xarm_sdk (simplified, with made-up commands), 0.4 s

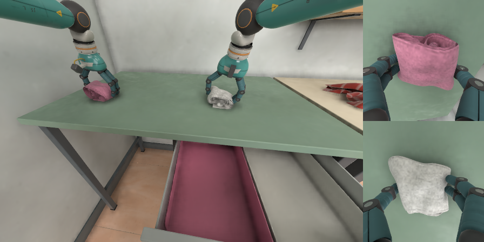R 652 -75 170, 29 8 -95, -20 -97 -14, 83, tips 0 -51 145, 12 49 147, -12 49 147. L 631 415 169, 14 15 -98, 0 99 15, 91, tips 0 56 145, 12 -52 146, -12 -53 147. Base. Head 9 36. Camera 195 13 359, 80 12 -58, 15 -99 0
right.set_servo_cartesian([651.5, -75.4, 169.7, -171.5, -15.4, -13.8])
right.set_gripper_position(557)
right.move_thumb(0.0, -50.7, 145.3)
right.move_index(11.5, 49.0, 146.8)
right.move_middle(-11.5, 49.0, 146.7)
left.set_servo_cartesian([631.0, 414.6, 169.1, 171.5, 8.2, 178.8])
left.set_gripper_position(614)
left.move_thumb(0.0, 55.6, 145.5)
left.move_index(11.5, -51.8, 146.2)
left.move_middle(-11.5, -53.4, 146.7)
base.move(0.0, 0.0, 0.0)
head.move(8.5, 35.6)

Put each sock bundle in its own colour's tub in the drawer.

right.set_servo_cartesian([651.3, -75.3, 170.0, -171.4, -15.4, -13.8])
right.set_gripper_position(384)
right.move_thumb(0.0, -40.7, 145.3)
right.move_index(11.5, 30.4, 146.8)
right.move_middle(-11.5, 30.5, 146.7)
left.set_servo_cartesian([630.9, 414.7, 169.1, 171.4, 8.2, 178.8])
left.set_gripper_position(426)
left.move_thumb(0.0, 44.7, 145.6)
left.move_index(11.5, -31.6, 146.2)
left.move_middle(-11.5, -33.9, 146.7)
